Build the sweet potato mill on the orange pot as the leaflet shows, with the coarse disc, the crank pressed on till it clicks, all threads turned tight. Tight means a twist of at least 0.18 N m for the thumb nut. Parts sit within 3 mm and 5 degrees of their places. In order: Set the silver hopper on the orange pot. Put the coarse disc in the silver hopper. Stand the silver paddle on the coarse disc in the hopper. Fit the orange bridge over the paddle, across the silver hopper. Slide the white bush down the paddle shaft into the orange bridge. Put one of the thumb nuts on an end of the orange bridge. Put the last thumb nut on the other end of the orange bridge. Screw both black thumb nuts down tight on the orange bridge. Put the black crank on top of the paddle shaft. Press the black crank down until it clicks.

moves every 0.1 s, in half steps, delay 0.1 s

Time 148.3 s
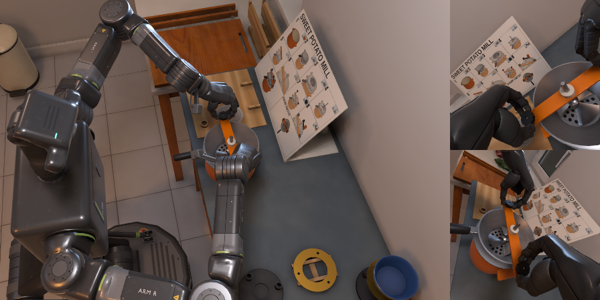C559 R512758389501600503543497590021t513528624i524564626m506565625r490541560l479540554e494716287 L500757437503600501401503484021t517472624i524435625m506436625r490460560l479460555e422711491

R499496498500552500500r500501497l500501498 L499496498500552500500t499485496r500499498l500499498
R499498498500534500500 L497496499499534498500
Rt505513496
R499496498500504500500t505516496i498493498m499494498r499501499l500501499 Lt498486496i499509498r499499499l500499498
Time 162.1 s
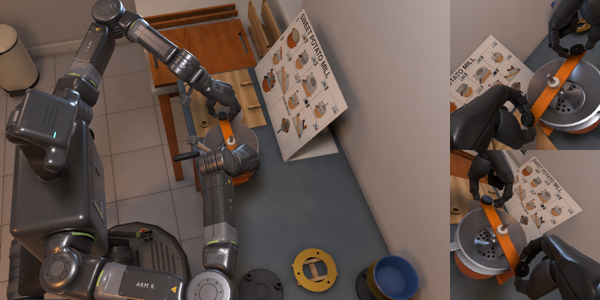C559 R512757389503600502568497574033t514522624i524571625m506571626r490541566l478539560e494710290 L499757436503600499401503513034t515478624i524429626m507429626r490460566l478461559e415712493

R499500496t501502500i500498500m500497499 L497496499500498500500t500497500i500504500m500503500
Rt501504500i500495500m500494499 Lt500495500i500506500m500506500
Rm500495500 L499496496i500506500
Rt500504500i500495500m500496500 Lt500496500i500506500m500506500
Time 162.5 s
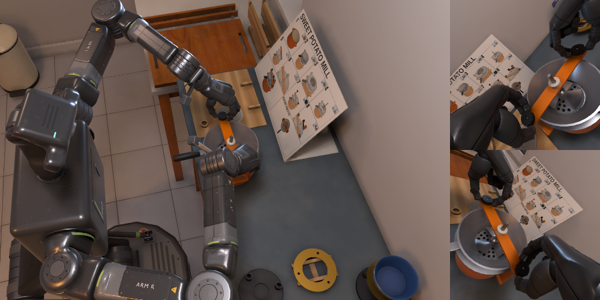C559 R512757389502600503568497574027t515525624i524567625m506567625r490541566l478539560e494710290 L499757436503600499401503512026t516474624i524433626m507433626r490460566l478461559e415712493

Rt500500501i500495500m500496500 Lt500501500i500502500m500506500
Rt500499500i500499500m500499500 Lt500495499i499504499m500503499
Rt501512497i499495498m500495498r500500499l501500499 Lt501481494i498510496m499508496r500499498l501500498
Rt503526491i498489496m499489495r500500497l501500497 Lt503469488i498516494m499513493r500500497
R497498497500502500500t504534486i498484494m499485493 L497496497501504497500l501500497
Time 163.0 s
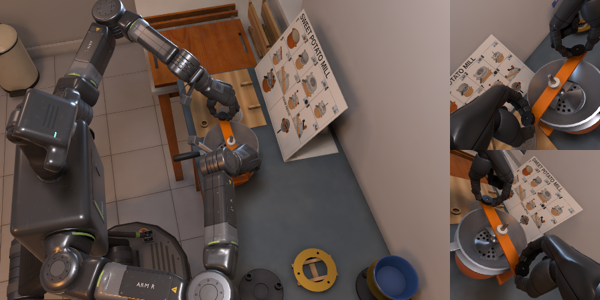C559 R512758389502600503568497574023t515527624i524564625m506564625r490541566l479539559e494710290 L499757436503600499401503513021t515472624i524436625m506436625r490460565l479461558e415712493

R497496499500520500500m499485493r500500497l501500497 L497496499501520497500t503470489i498516495m499514494r500500497
R499496498500540500500t505532487i497483494m500484493r500500497l501500497 L499496498500540500500r500500497l500500498
R499496498499552498500r500500497e500474538 L499496498500552500500t503467486i496518493m500515493r500500497l500500498
R499496498499554498500m499483493r500500497l500500498 L499496496500554500500i496519493r500500497l500500498
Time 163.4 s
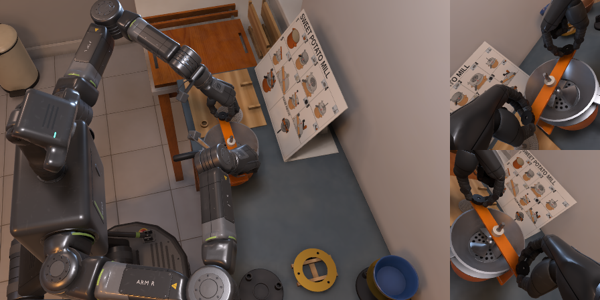C559 R512758389502600502579497561020t512528624i524563625m507564625r490540561l479539555e494709292 L499757437503600499404503529019t518471624i525436626m505437625r490460561l479460556e414713494

R499496498499554498500t509533487i498485495r500500497l500500498 L497496497500554500500t499468486l500499498e502504499
R499496496500552500500 L496496495500552500500t496468486i497521492r500499497l500499498
R498496494500534500500t511533486m500483492r500501498l500501498 L496496493499536498500
R499496496500516500500 Lt491469487m500512494l500499498
